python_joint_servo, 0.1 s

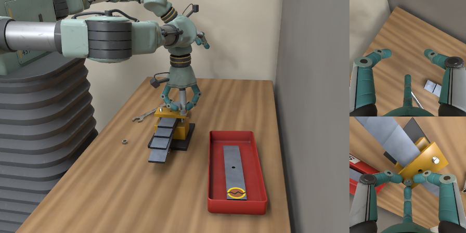R joints 88 -2 -99 74 -119 96 121, 502 87 931, 0 0 -100, -27 96 0, 26, tips 0 -21 132, 18 11 132, -18 10 132. L joints 97 74 -100 127 -157 95 0, 498 418 1040, 57 25 -78, 75 -55 37, 80, tips 0 48 147, 41 -24 147, -41 -24 147. Torso joints 410. Base. Camera 698 -824 1368, -21 87 -44, 98 21 -4
right.servo_j([1.532, -0.032, -1.733, 1.298, -2.073, 1.678, 2.118])
right.gripper.move(0.026)
right.move_thumb(0.000, -0.021, 0.132)
right.move_index(0.018, 0.011, 0.132)
right.move_middle(-0.018, 0.010, 0.132)
left.servo_j([1.701, 1.292, -1.749, 2.224, -2.740, 1.654, -0.005])
left.gripper.move(0.080)
left.move_thumb(0.000, 0.048, 0.147)
left.move_index(0.041, -0.024, 0.147)
left.move_middle(-0.041, -0.024, 0.147)
torso.move(0.410)
base.move(0.000, 0.000, 0.000)

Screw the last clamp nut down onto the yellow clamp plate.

right.servo_j([1.544, -0.031, -1.729, 1.305, -2.067, 1.687, 2.119])
right.gripper.move(0.027)
right.move_index(0.019, 0.011, 0.132)
left.move_middle(-0.042, -0.024, 0.147)
